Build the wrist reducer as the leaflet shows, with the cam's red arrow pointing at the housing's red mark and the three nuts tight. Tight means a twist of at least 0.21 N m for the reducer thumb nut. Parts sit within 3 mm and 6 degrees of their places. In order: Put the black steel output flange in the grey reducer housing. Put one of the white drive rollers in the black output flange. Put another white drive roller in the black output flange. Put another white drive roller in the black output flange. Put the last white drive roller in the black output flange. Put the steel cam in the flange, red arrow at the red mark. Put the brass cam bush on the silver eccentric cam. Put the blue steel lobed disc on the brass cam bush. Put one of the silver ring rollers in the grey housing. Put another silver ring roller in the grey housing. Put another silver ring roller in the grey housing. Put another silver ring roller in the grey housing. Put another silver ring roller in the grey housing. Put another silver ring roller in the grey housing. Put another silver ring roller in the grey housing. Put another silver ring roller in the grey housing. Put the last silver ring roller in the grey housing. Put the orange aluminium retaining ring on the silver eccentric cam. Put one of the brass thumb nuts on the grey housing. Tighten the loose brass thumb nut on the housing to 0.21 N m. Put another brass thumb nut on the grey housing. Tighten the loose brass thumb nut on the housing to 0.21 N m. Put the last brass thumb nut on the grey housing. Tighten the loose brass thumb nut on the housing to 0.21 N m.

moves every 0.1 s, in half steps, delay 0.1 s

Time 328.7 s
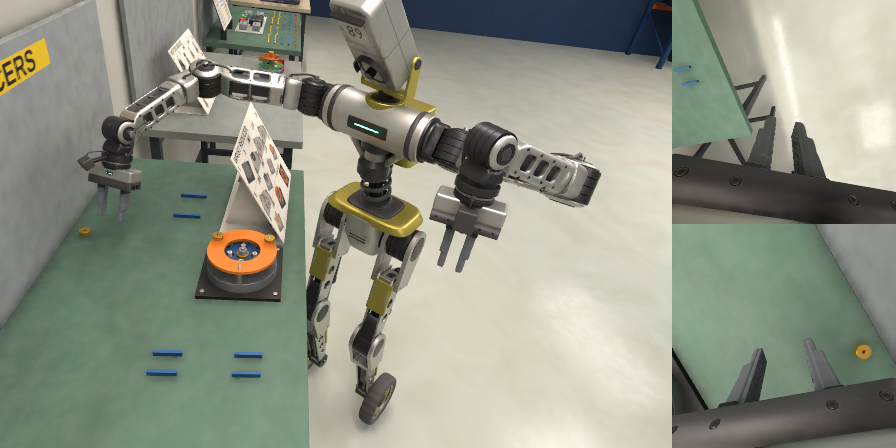C534 R381675485489594467404498527044e424605563 L567620403496599489593500464020e627593443

R470532501496534501500
R482518501496522501500
R493506501
hold
hold
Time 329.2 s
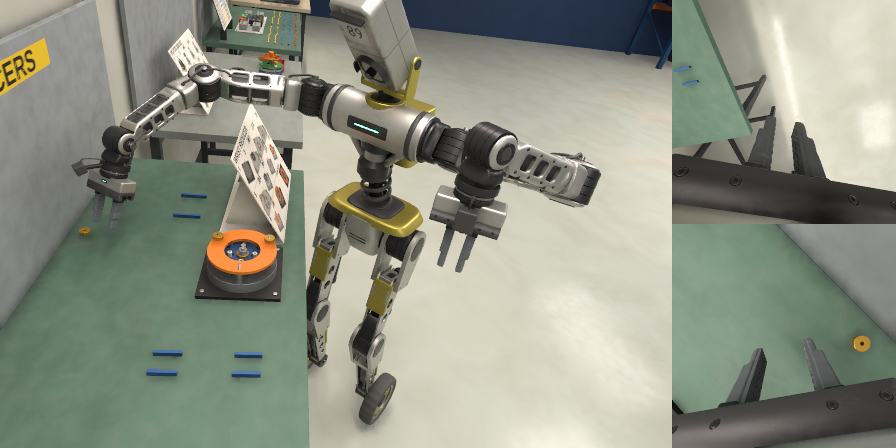C534 R376680485481593467411498545044e424607561 L567620403496599489593500464020e627593443

R487512504497516500500
R474522508497532500500e503500489
R472526514496538501500
R470522515496538501500
R471520522496538501500e499514501
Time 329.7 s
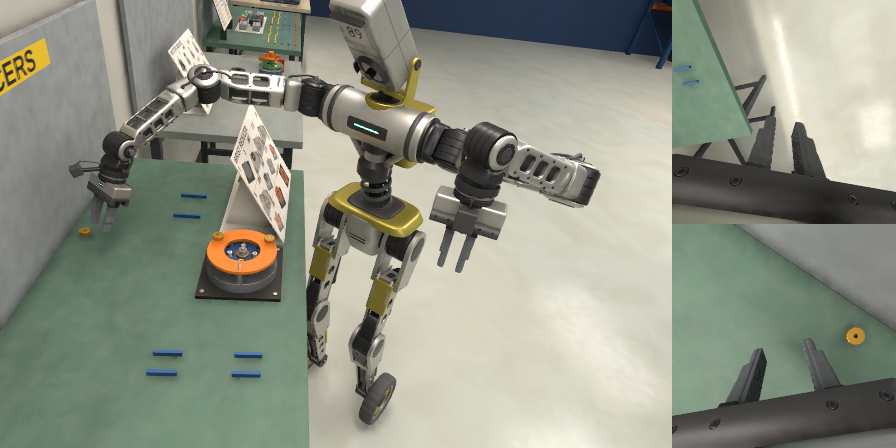C534 R371684487474592469423500564044e424608559 L567620403496599489593500464020e627593443

R473518527496538504500
R473516532497538506500
R473512535499538504500e497508508
R474508536499538504500e498508513
R476508541499538504500
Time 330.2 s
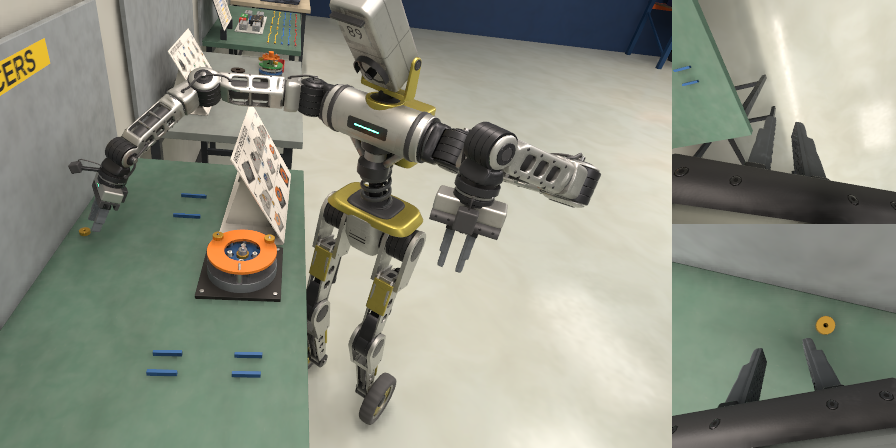C534 R364688495462590478450500587044e424610560 L567620403496599489593500464020e627593443

R476508541497538506500
R474508539497536506500
R476518529499526504500e501520499
R477526517500516500500
R486522508500508500500
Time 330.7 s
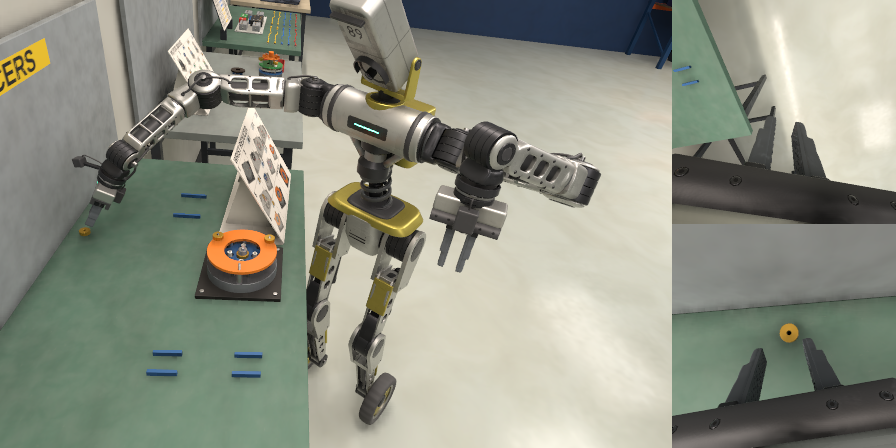C534 R357692505453588489478500598044e424612562 L567620403496599489593500464020e627593443

hold
hold
hold
R487522498
R477542497
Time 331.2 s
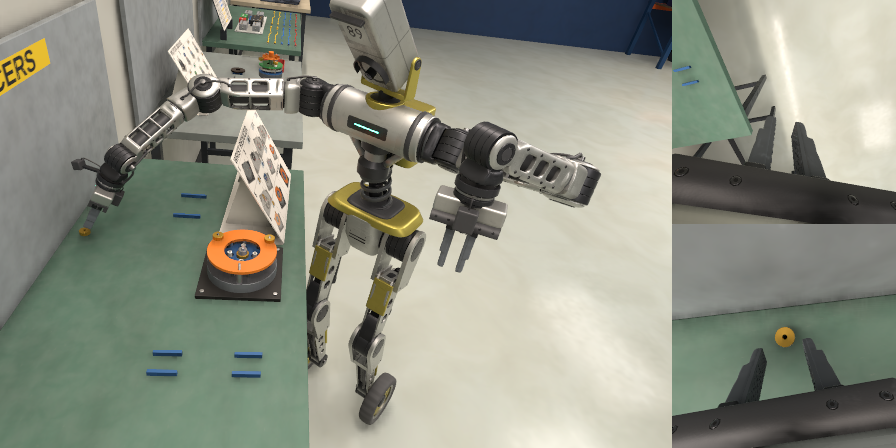C534 R355694505453588490480500598044e424615560 L567620403496599489593500464020e627593443

R476546495
R480536497
R489520497
hold
hold
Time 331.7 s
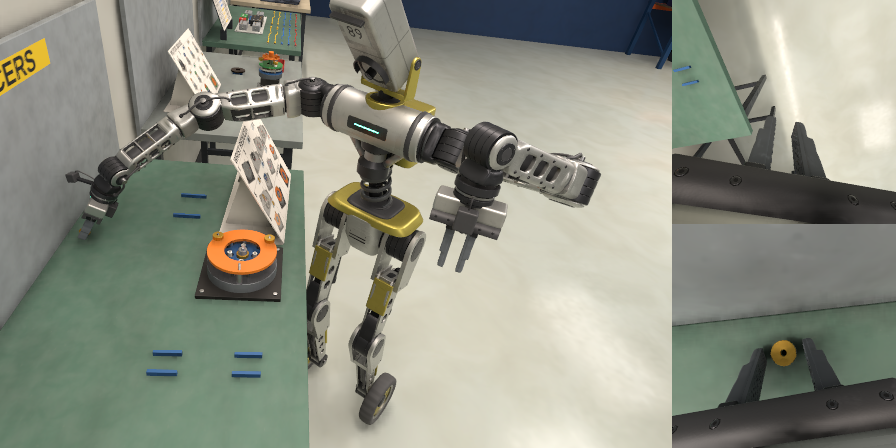C534 R351703504453588490480500598044e426624552 L567620403496599489593500464020e627593443

R500500500
R500500500500500500460
R500500500500500500460
R500500500500500500460
hold
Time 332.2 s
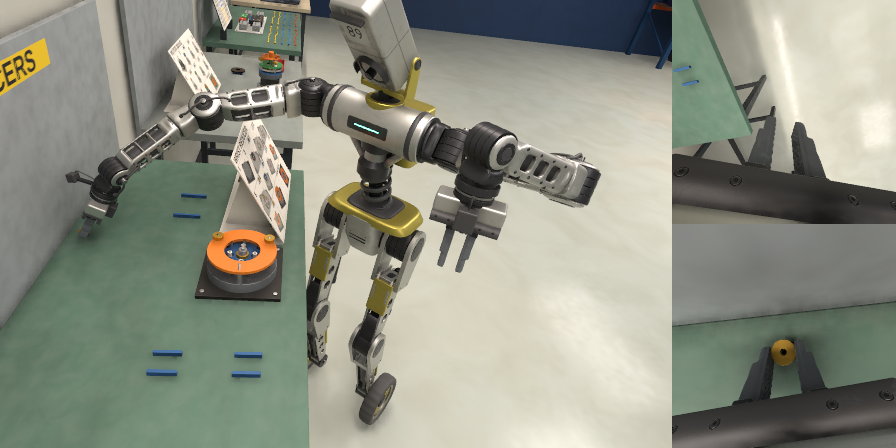C534 R351703504453588490480500598026e426624552 L567620403496599489593500464020e627593443

R503496500
R514474503
R531450503500502500500
R555444496500508500500
R577454481500514500500
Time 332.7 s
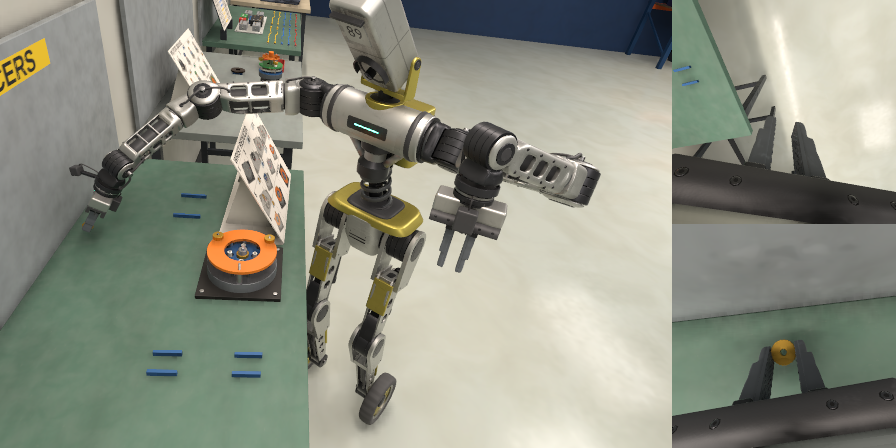C534 R355696505453588491481500598025e424618557 L567620403496599489593500464020e627593443

R589466468501518499500
R597474461501520499500
R599478461501522499500
R601478460500522500500
R602478459500522500500e507476462
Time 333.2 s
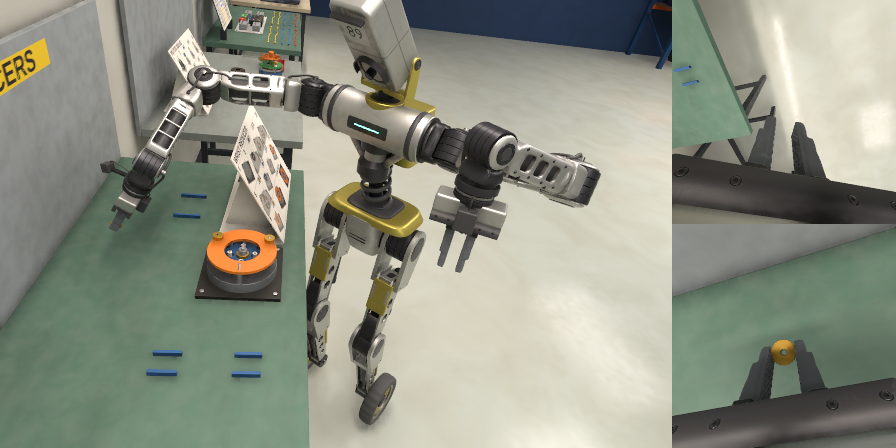C534 R380688496452588499498500600025e424609560 L567620403496599489593500464020e627593443

R601478460501522499500
R601478460501522499500
R602478462501522499500
R601478460500522500500
R601480460500522500500
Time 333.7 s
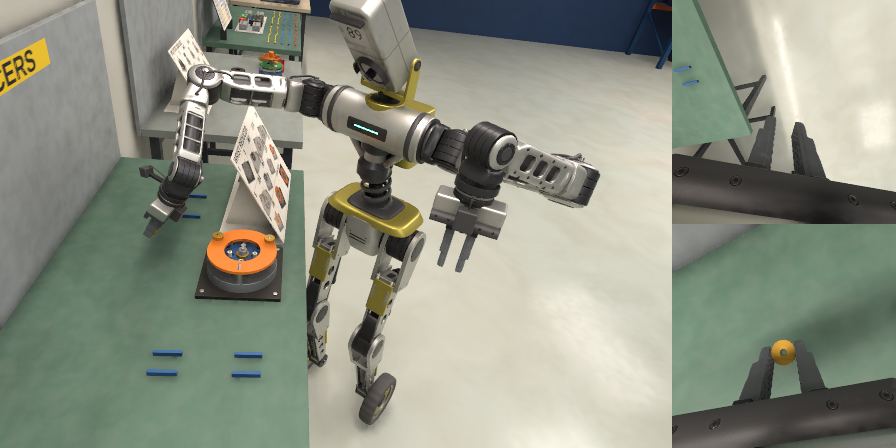C534 R407682486453588509519500598025e427604548 L567620403496599489593500464020e627593443

R601480460500522500500e528488434
R601478460500520497500
R601478460500520497500
R601480460500522500500
R601480460500522500500
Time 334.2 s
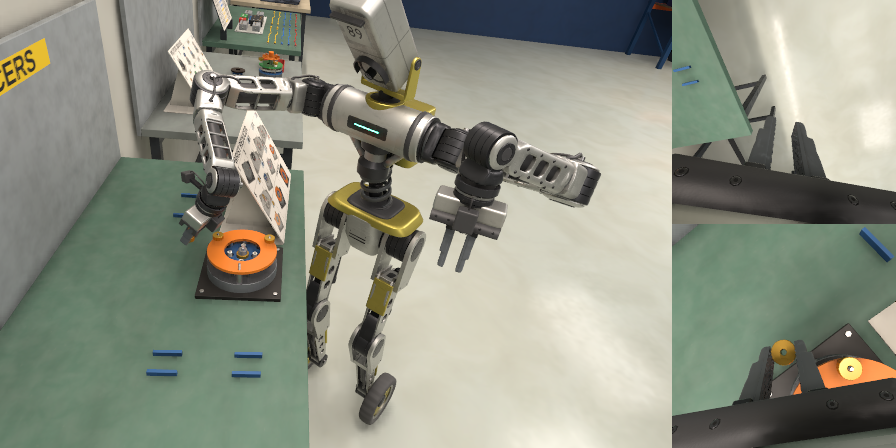C534 R434676475456588518538500593025e434602530 L567620403496599489593500464020e627593443

R601482460500522500500
R601488460500522500500
R598498463500520500500
R575514471500516500500
R548526481500510500500
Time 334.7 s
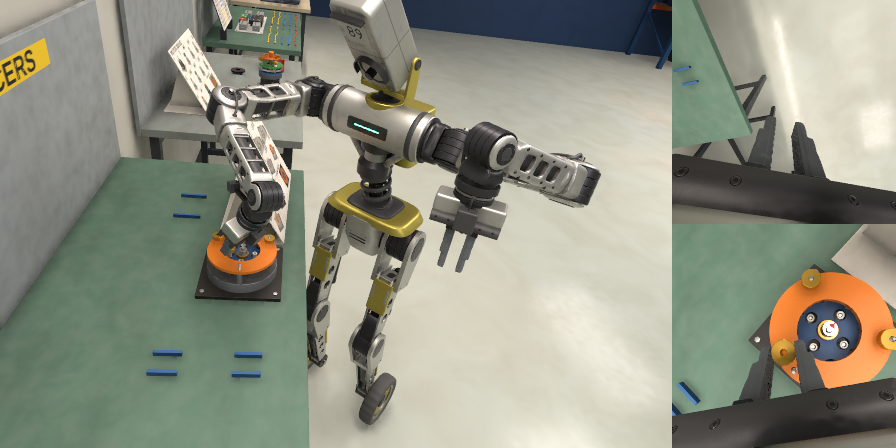C534 R461673465460588526555500583025e449604512 L567620403496599489593500464020e627593443

R523522492
hold
hold
hold
R500504497503500503500
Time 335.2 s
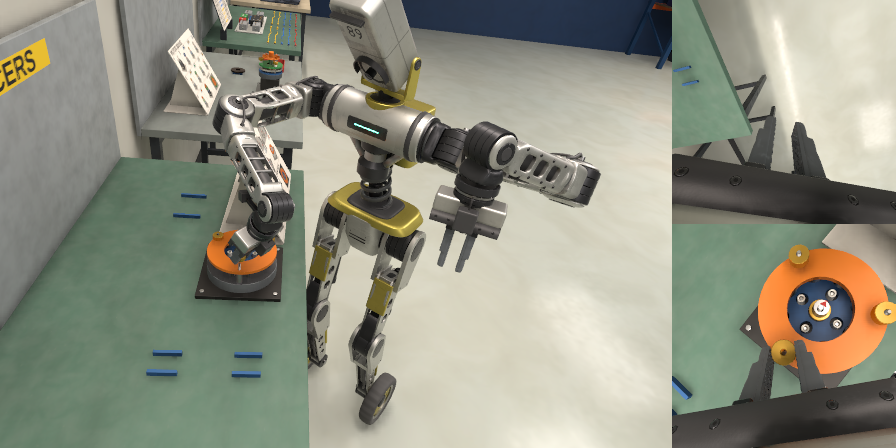C534 R465677463461588527558500582025e454607508 L567620403496599489593500464020e627593443

R499506496504500504500
R500510497
R499510499
R500514500
R500516500
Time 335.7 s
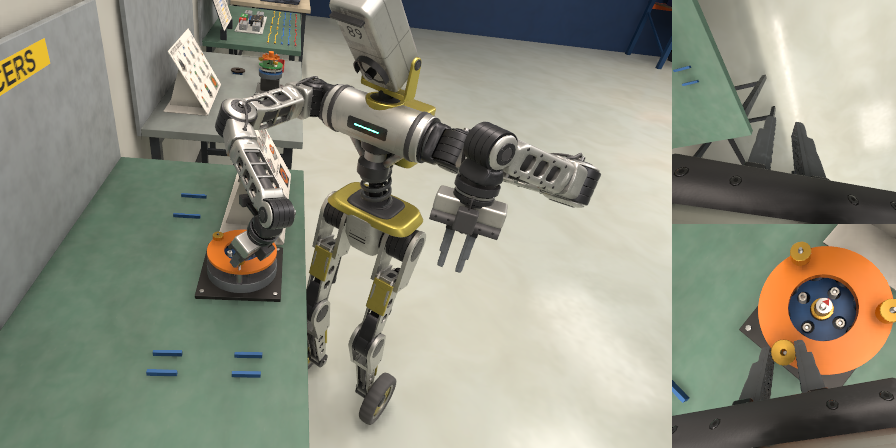C534 R465679462459587529558500582025e455609507 L567620403496599489593500464020e627593443

R500518500
R500512500
hold
hold
hold
R500500500501500501510
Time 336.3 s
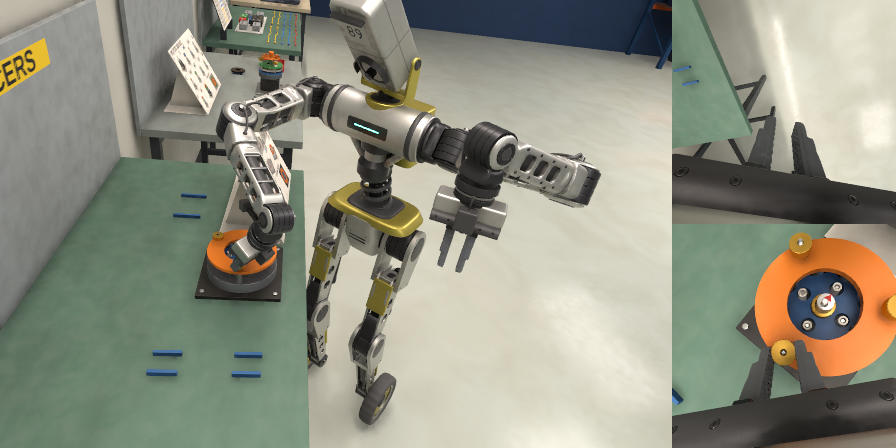C534 R465682462459587529558500582025e456611507 L567620403496599489593500464020e627593443

R500500500501500501509
hold
hold
R500502500494500494500
R500504500486500483500
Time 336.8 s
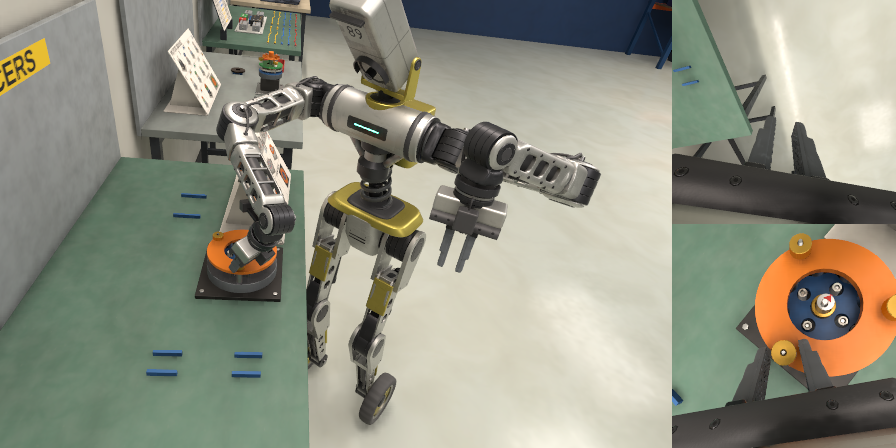C534 R465682462459586529558500582034e456611506 L567620403496599489593500464020e627593443

R499504499481500472500
R500506500479500470500
R501506499479500470500
R501506499479500470500e453502549
R501504499479500470500
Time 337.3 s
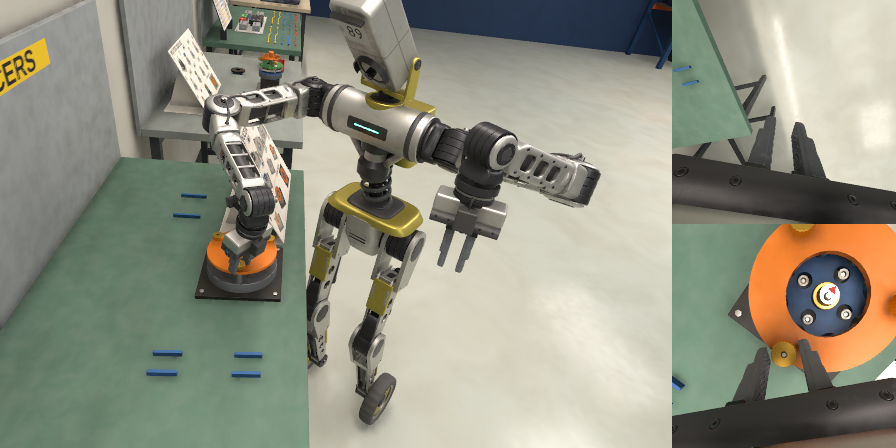C534 R465683462482598512558500582034e445611516 L567620403496599489593500464020e627593443

R501502499481500471500
R501502499486478477500
R501502501494436489500
R501500501499404496500
R500500500500394500500
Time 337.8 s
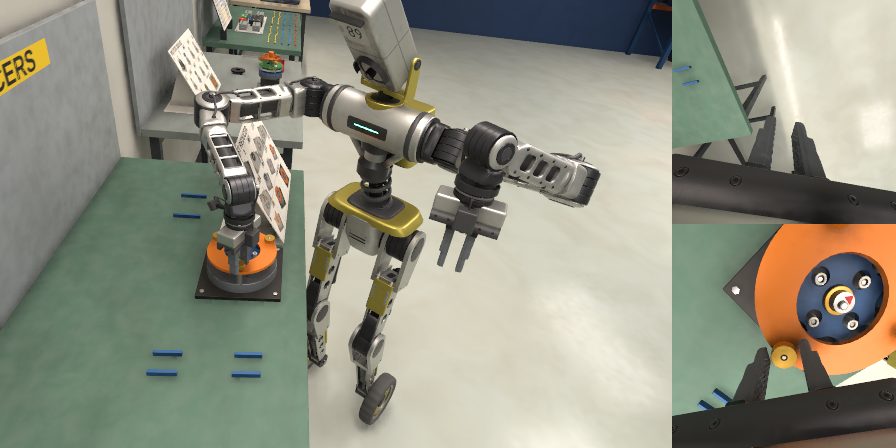C534 R466684462500600500530500595034e436613526 L567620403496599489593500464020e627593443

R499500499500394500500
R500500500500394500500
R500500500500394500500
R500500500499394501500e500496500
R500500500499394501500
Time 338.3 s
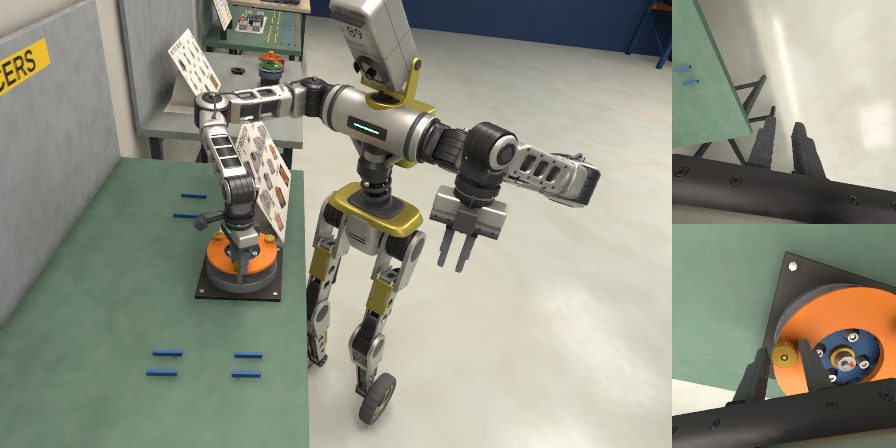C534 R466684462500600500437500578034e436614526 L567620403496599489593500464020e627593443

R500500500500394500500
R500500500500394500500
R500500500500394500500
R500500500500394500500
R500500500500394500500
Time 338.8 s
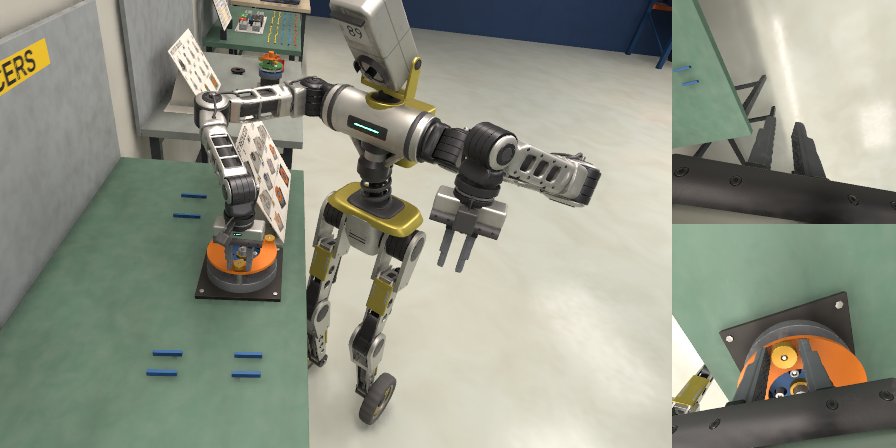C534 R466684462500600500400500490034e436613526 L567620403496599489593500464020e627593443

R500500500500394500500e500496500
R500500500500394500500
R500500500500394500500
R500500500500394500500
R500500500500394500500
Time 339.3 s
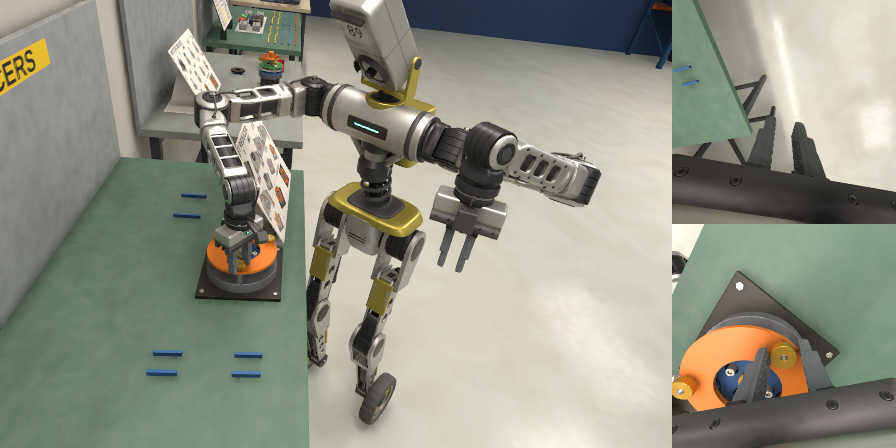C534 R466684462500600500453500412034e436613526 L567620403496599489593500464020e627592443

R500500500500394500500
R500500500500394500500
R500500500500394500500
R500500500500394500500e500496500
R500500500500394500500
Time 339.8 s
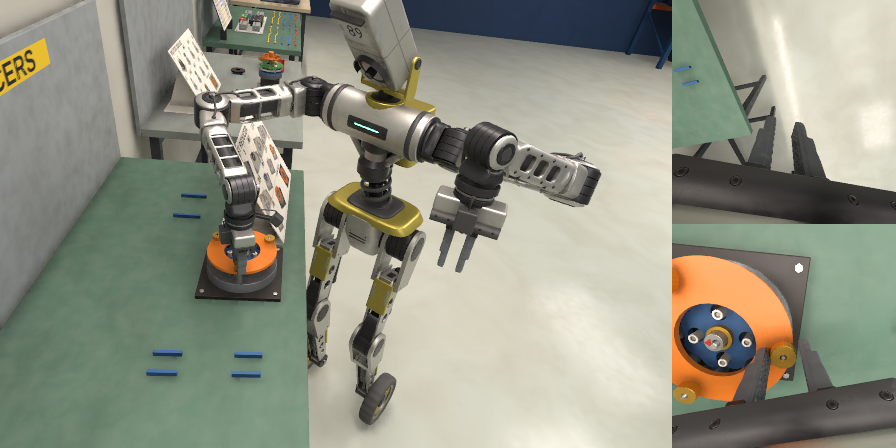C534 R466684462500600500548500412034e436613526 L567620403496599489593500464020e627592443

R500500500500394500500
R500500500500394500500
R499500501500394500500
R500500500500394500500
R500500500500418500500
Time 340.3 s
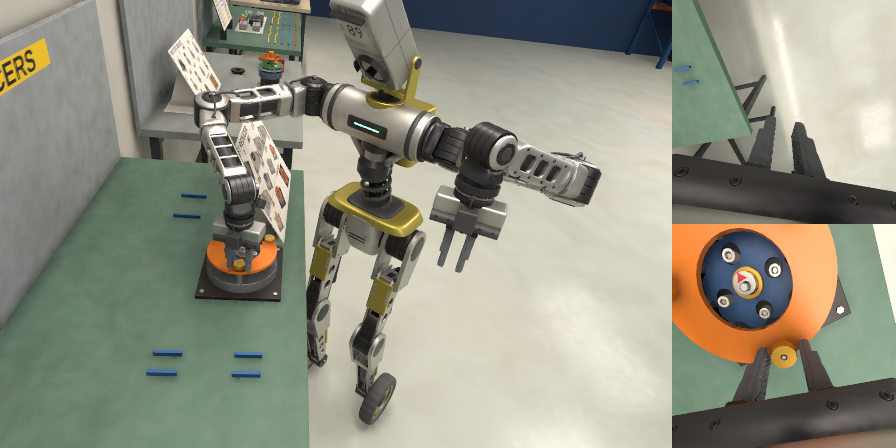C534 R466684462500600500600500491034e436613526 L567620403496599489593500464020e627592443

R500500500500458500500
hold
hold
R500500500500510500481
R500500500500524500500
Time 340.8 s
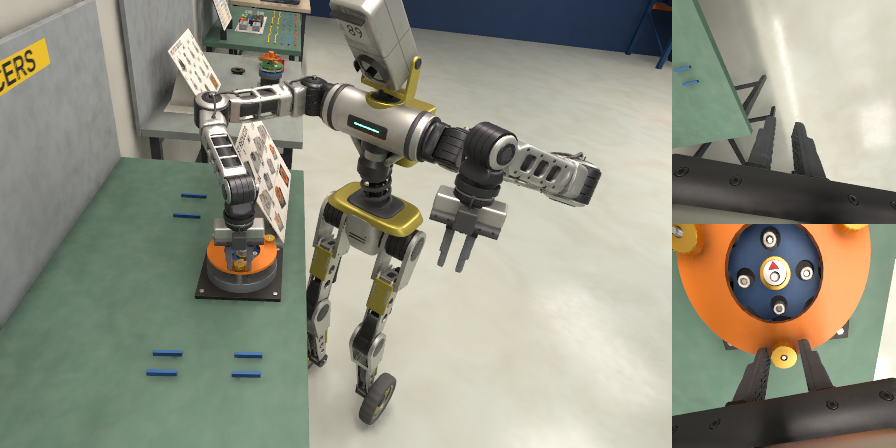C534 R466684462500600500598500519032e436613526 L567620403496599489593500464020e627592443

R500500500500558500500e501492496
R500500500500592500500
R500500500500608500500
R500500500500612500500
R500500500500612500500
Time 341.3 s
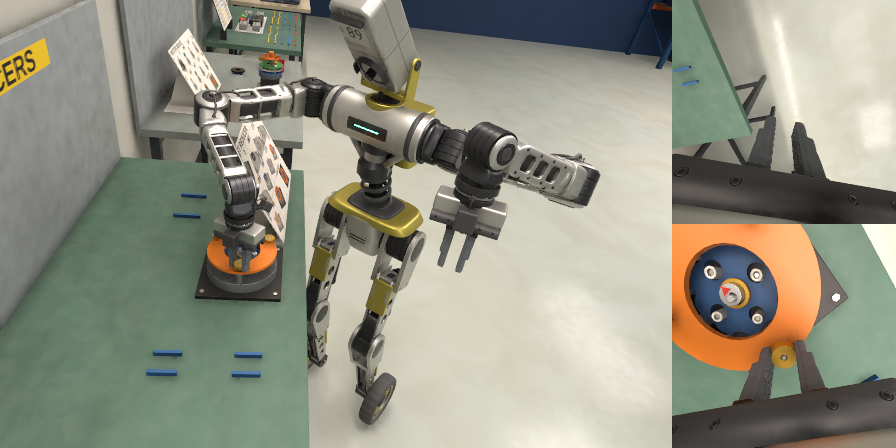C534 R466684462500600499587500450025e436612526 L567620403496599489593500464020e627593443

R500500500500612500500
R500500500500612500500
R500500500501614499500
R500500500501614499500
R500500500500612500500e500492500
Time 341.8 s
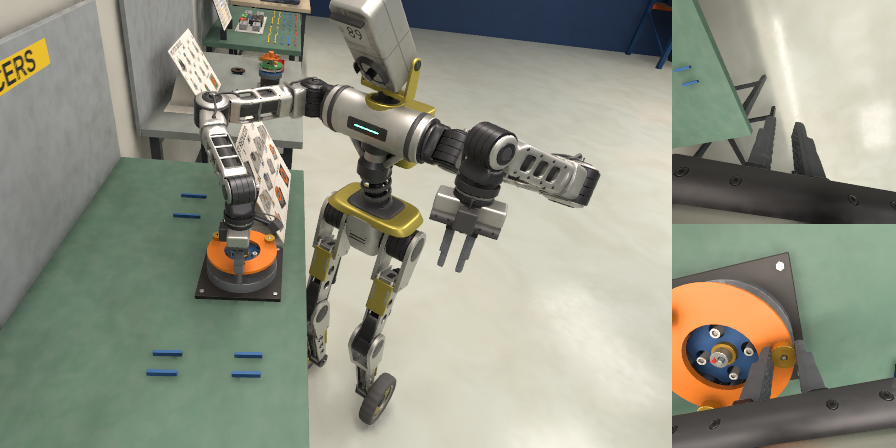C534 R466684462500600500500500400025e436613526 L567620403496599489593500464020e627593443

R500500500500612500500
R500500500500612500500
R500500500500612500500
R500500500500612500500
R500500500500614500500
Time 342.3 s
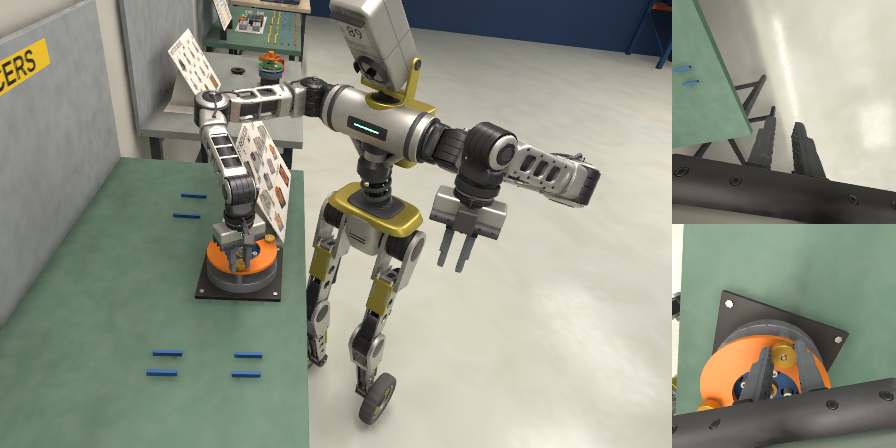C534 R466684462500600500414500449025e436613526 L567620403496599489593500464020e627593443

R500500500500614500500
R500500500500612500500
R500498500500612500500
R500498500500612500500e500496500
R500498500500612500500
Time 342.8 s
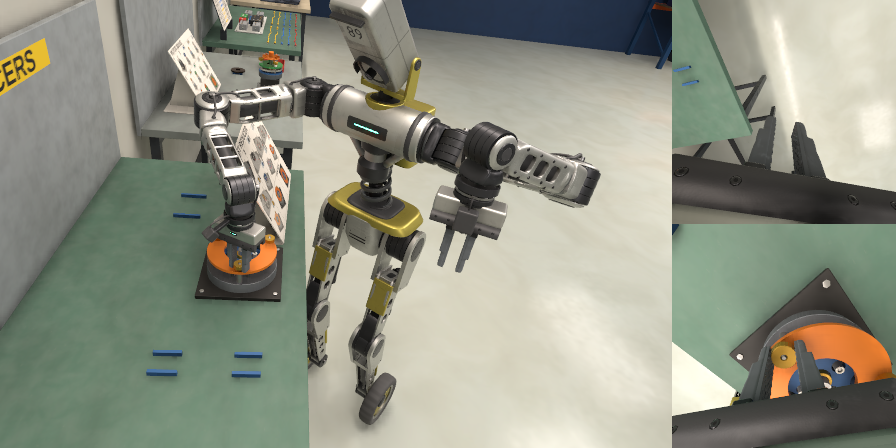C534 R466684462500600500413500549025e436613526 L567620403496599489593500464020e627593443

R500498500500614500500
R500498500500614500500
R500498500500612500500
R500498500500612500500e500496500
R500498500500612500500
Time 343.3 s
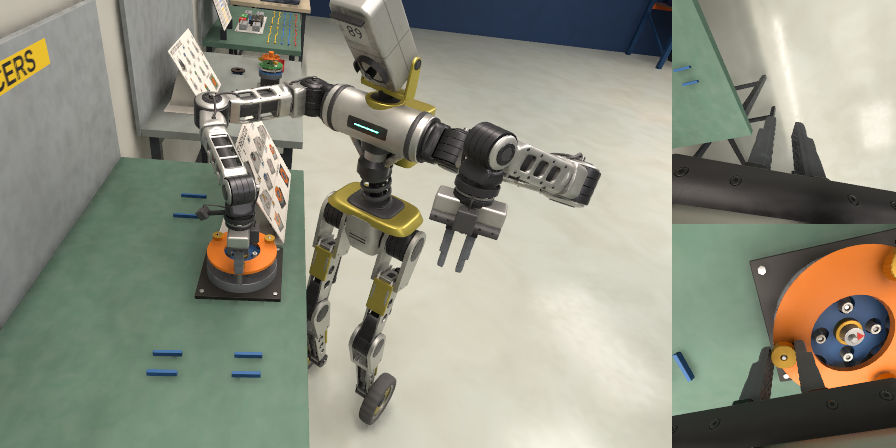C534 R466684462500600500498500600025e436613526 L567620403496599489593500464020e627593443

R500498500500606500500
R500498500500566500500
R500498500500524500500
hold
hold
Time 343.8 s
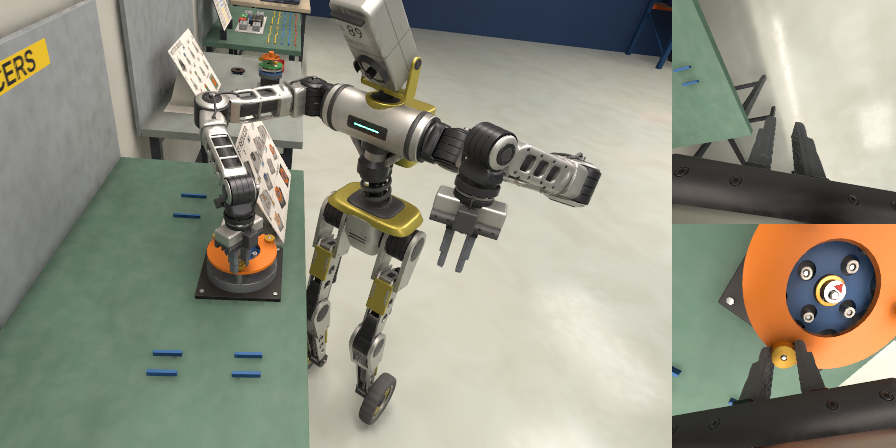C534 R466684462500600500556500583025e436613526 L567620403496599489593500464020e627592443

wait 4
R500496500
hold
hold
R500496500500492500510
R500496500500478500509
R500496500500444500500
R500502500500408500500
R500502500500390500500e500498500
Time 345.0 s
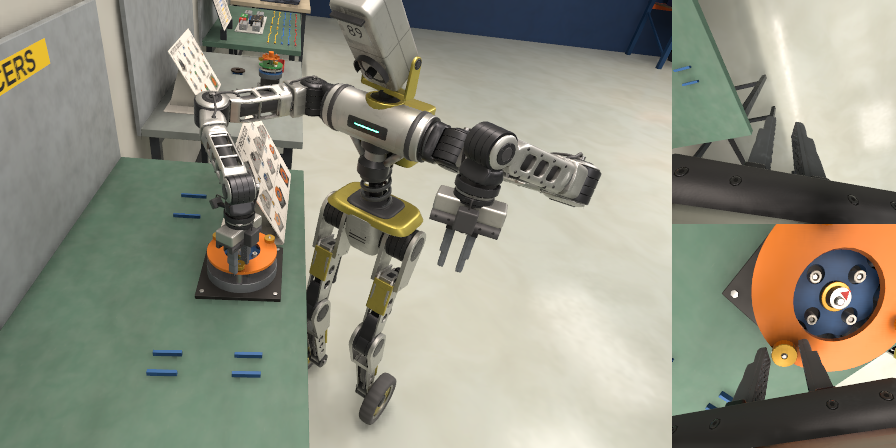C534 R466683462500600500538500593034e436613526 L567620403496599489593500464020e627592443

R500502500500388500500
R500500500500388500500
R500500500500388500500
R500500500500388500500
R500500500500388500500
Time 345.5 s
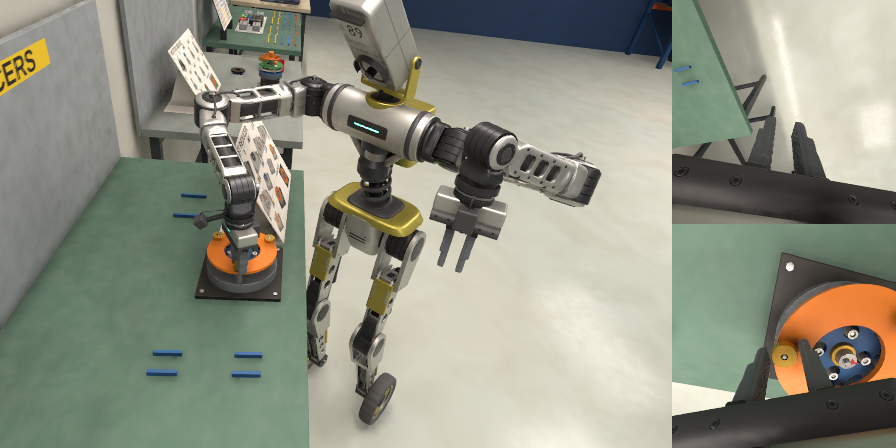C534 R466684462500600500440500580034e436613526 L567620403496599489593500464020e627592443

R500500500500388500500
R500500500500388500500e500496500
R500500500500386500500
R500500500500386500500
R500500500500388500500
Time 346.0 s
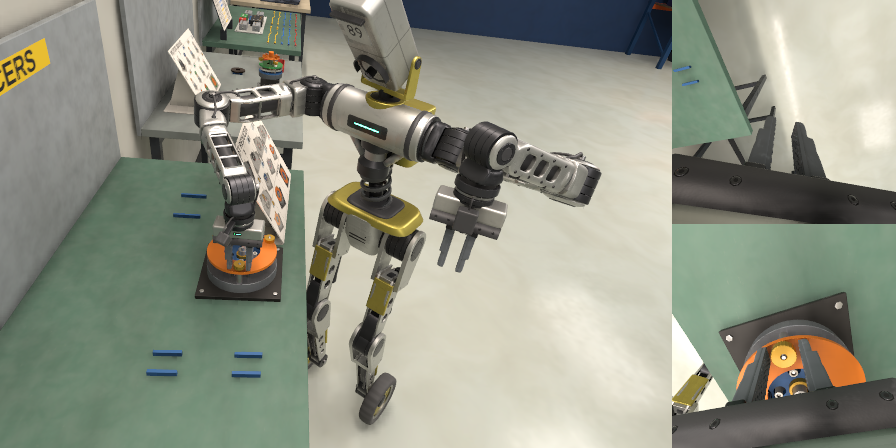C534 R466684462500600500401500488034e436613526 L567620403496599489593500464020e627592443

R500500500500388500500
R500500500500388500500
R500500500500388500500
R500500500500388500500
R500500500500388500500e499492501
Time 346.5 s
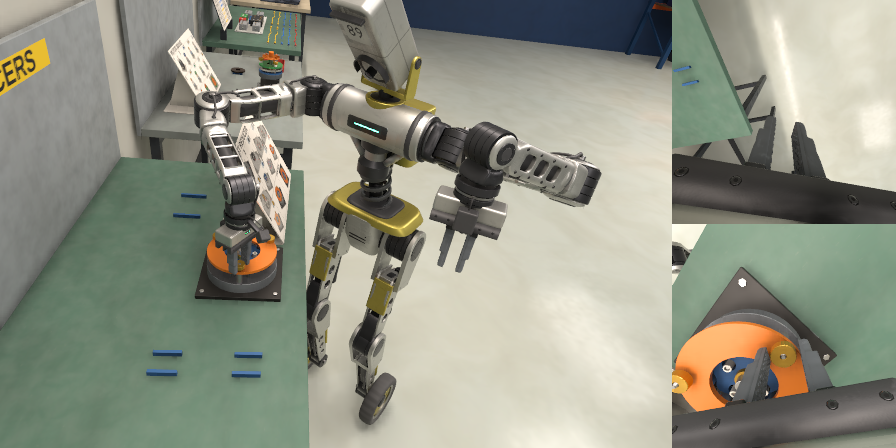C534 R466684462500600500460500408034e436613526 L567620403496599489593500464020e627592443

R500500500500388500500
R500500500500388500500
R501500501501388499500
R500500503500386500500
R500500500500386500500
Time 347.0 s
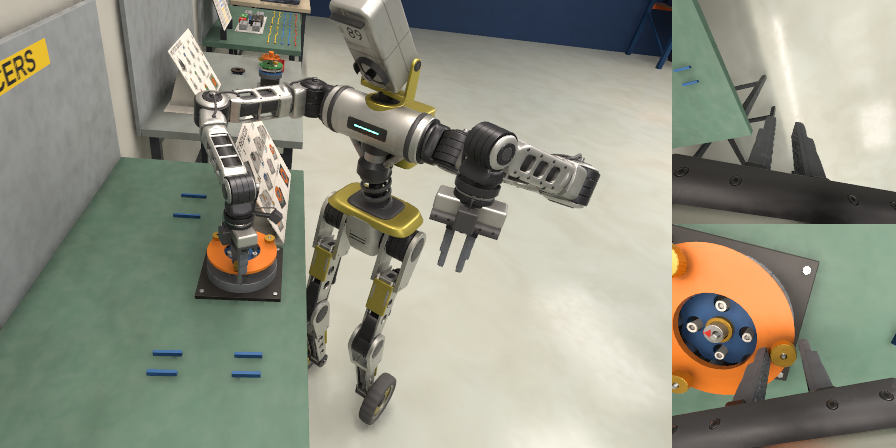C534 R466684462500600500559500419034e436613526 L567620403496599489593500464020e627593443

R500500500500388500500
R501500499500388500500
R500500500500396500500e500492500
R500500500500434500500
hold
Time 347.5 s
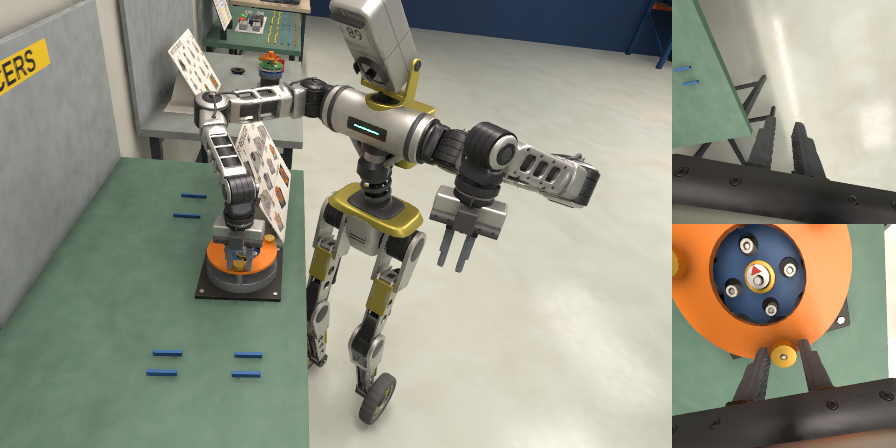C534 R466684462500600500600500508034e436613526 L567620403496599489593500464020e627593443

R500500500500496500500
hold
hold
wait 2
R499502499
hold
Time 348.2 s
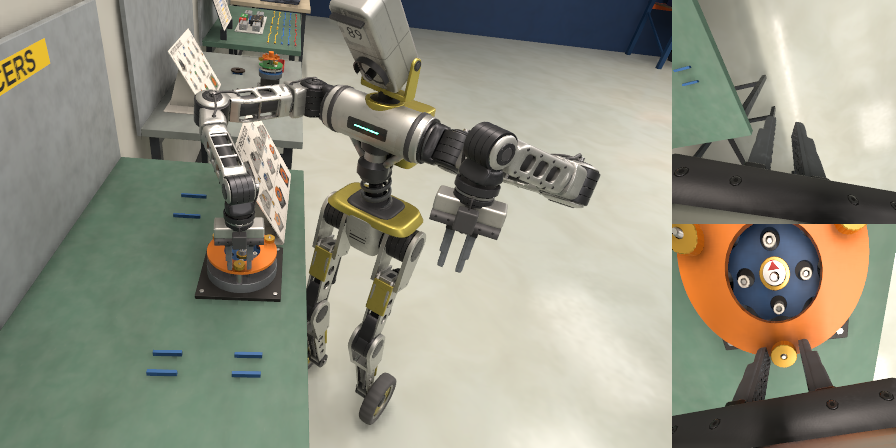C534 R466684462500600500598500519034e436612526 L567620403496599489593500464020e627593443

R500502500
hold
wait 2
R500500500500508500481
R500500500500522500500
R500500500500556500500
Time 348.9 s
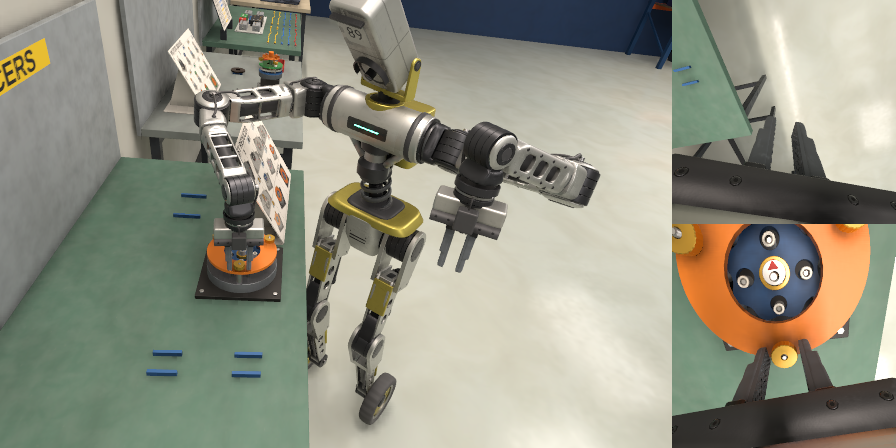C534 R466684462500600500599500517030e436613526 L567620403496599489593500464020e627593443

R500500500500592500500
R500500500500610500500
R500500500500612500500
R500500500500612500500
R500500500500612500500
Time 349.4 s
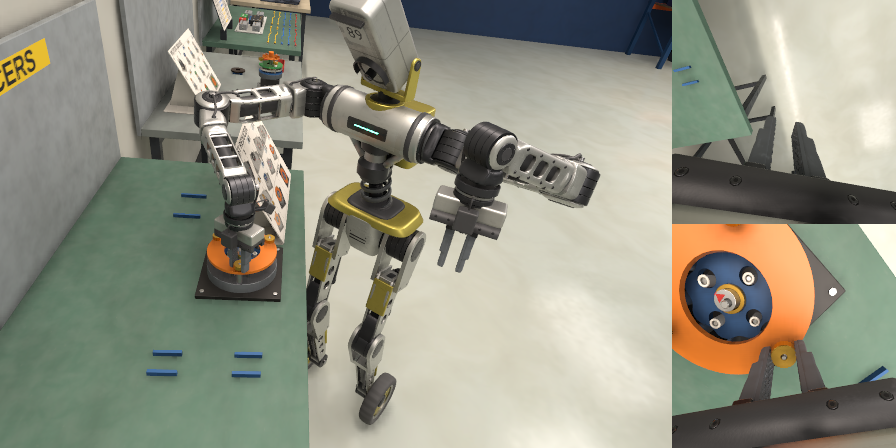C534 R466684462500600500581500442025e436613526 L567620403496599489593500464020e627593443

R500500500500614500500
R500500500500614500500
R500500500500612500500e500492500
R500500500500612500500
R500500500501612499500
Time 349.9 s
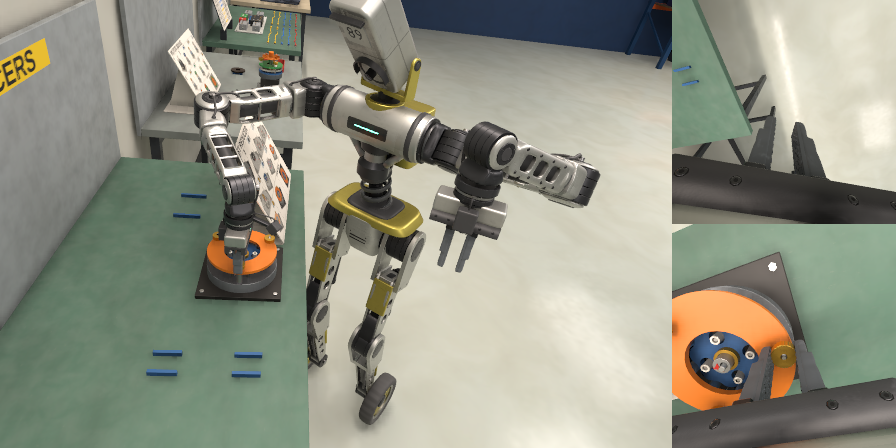C534 R466684462500600499490499400025e436613526 L567620403496599489593500464020e627593443

R500500500501612499500
R500498500500612500500
R500498500500614500500
R500498500500614500500
R500498500500612500500
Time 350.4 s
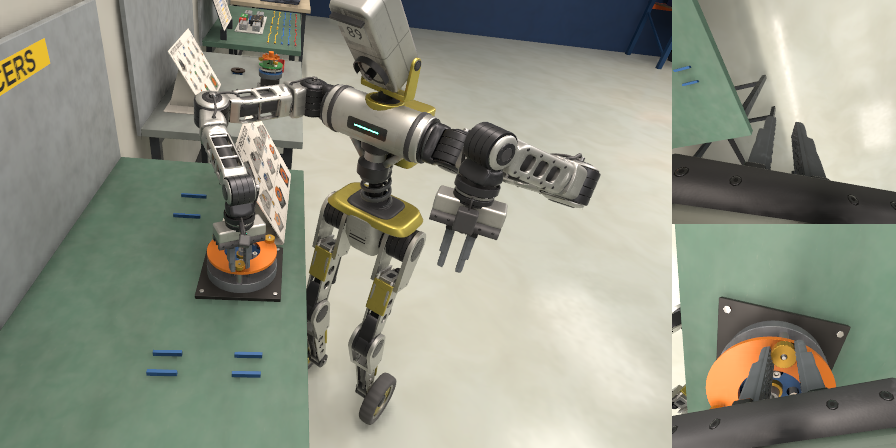C534 R466684462500600500409500458025e436613526 L567620403496599489593500464020e627593443

R500498500500612500500
R500498500500612500500e500494500
R500498500500612500500
R500498500500614500500
R500498500500614500500
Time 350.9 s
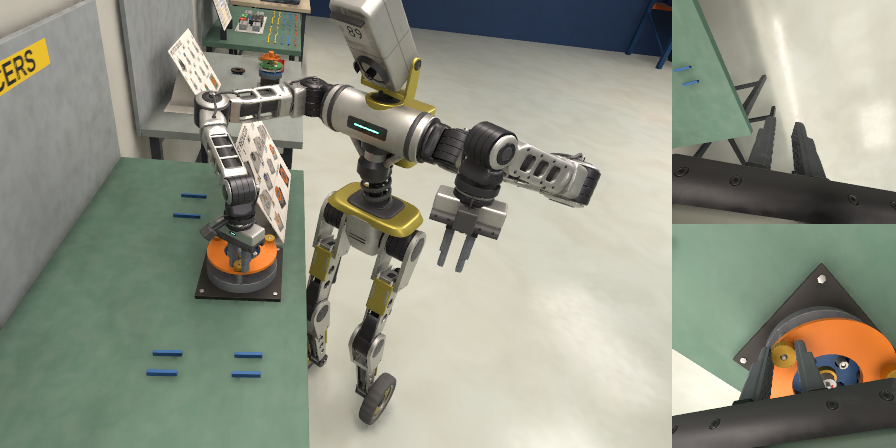C534 R466684462500600500418500557025e436613526 L567620403496599489593500464020e627593443

R500498500500612500500
R500498500500612500500
R500498500500612500500e500496500
R500498500500612500500
R500498500500606500500
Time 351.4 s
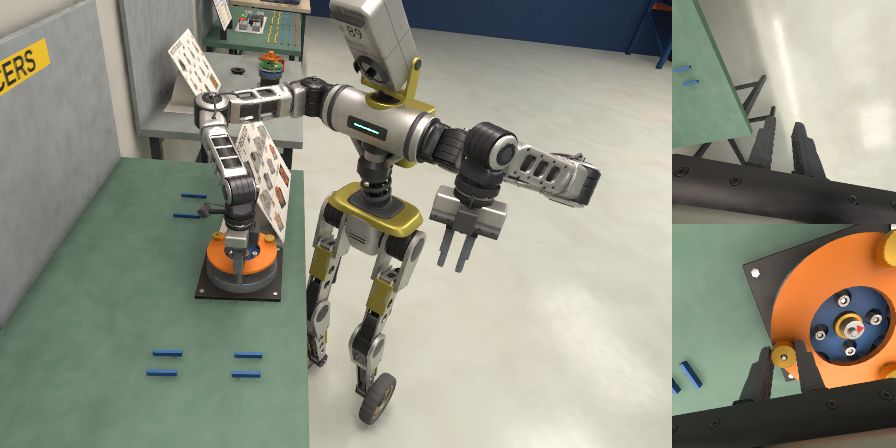C534 R466684462500600500509500600025e436613526 L567620403496599489593500464020e627593443

R500498500500568500500
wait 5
R500496500
hold
hold
R500496500500492500510
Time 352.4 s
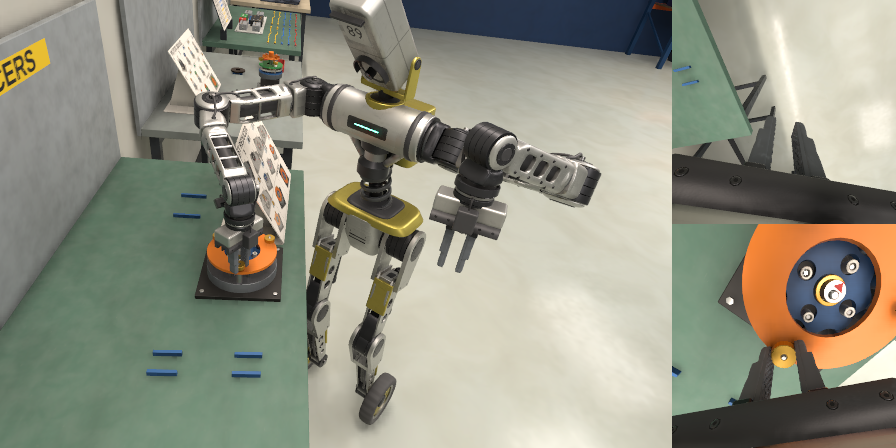C534 R466684462500600500556500583025e436613526 L567620403496599489593500464020e627593443

R500496500500478500509
R500496500500444500500
R499500501500408500500
R500502500500392500500
R500502500500388500500e500496500
